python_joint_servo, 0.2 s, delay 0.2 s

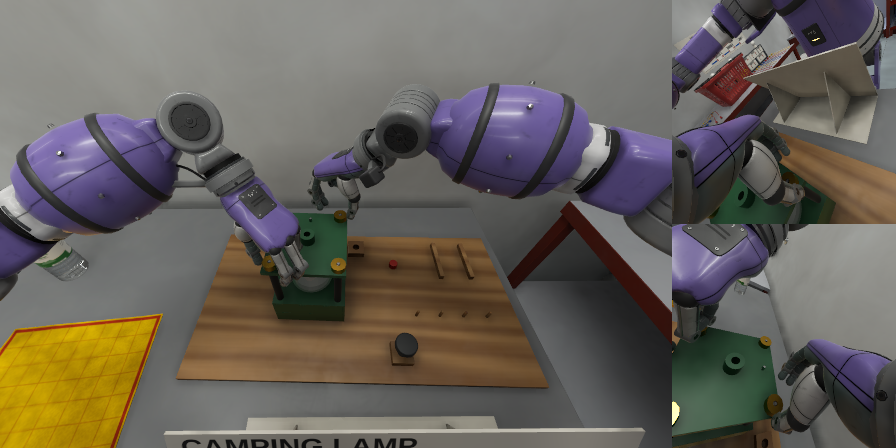R joints 110 33 -85 98 76 -54 12, 542 4 938, 0 0 -100, 57 82 0, 46, tips 9 14 124, 23 75 125, 6 76 126, -10 40 66. L joints 91 43 -60 105 108 -90 -66, 409 98 938, 0 0 -100, 57 82 0, 45, tips 20 -15 125, 24 -76 125, 6 -75 125, -10 -40 66. Torso joints 407. Base. Head 0 47. Camera 174 0 1287, 68 0 -73, 0 -100 0
right.servo_j([1.915, 0.578, -1.492, 1.716, 1.320, -0.949, 0.212])
right.gripper.move(0.046)
right.move_thumb(0.009, 0.014, 0.124)
right.move_index(0.023, 0.075, 0.125)
right.move_middle(0.006, 0.076, 0.126)
right.move_ring(-0.010, 0.040, 0.066)
left.servo_j([1.586, 0.751, -1.056, 1.826, 1.882, -1.575, -1.151])
left.gripper.move(0.045)
left.move_thumb(0.020, -0.015, 0.125)
left.move_index(0.024, -0.076, 0.125)
left.move_middle(0.006, -0.075, 0.125)
left.move_ring(-0.010, -0.040, 0.066)
torso.move(0.407)
base.move(0.000, 0.000, 0.000)
head.move(0.002, 0.820)

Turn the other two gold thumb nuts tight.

right.servo_j([1.913, 0.531, -1.495, 1.723, 1.280, -0.961, 0.278])
right.gripper.move(0.045)
right.move_thumb(0.016, 0.015, 0.124)
right.move_index(0.024, 0.076, 0.125)
left.servo_j([1.601, 0.684, -1.068, 1.790, 1.857, -1.569, -1.125])
left.gripper.move(0.033)
left.move_thumb(0.013, -0.018, 0.124)
left.move_index(0.024, -0.075, 0.125)
left.move_middle(0.006, -0.076, 0.126)
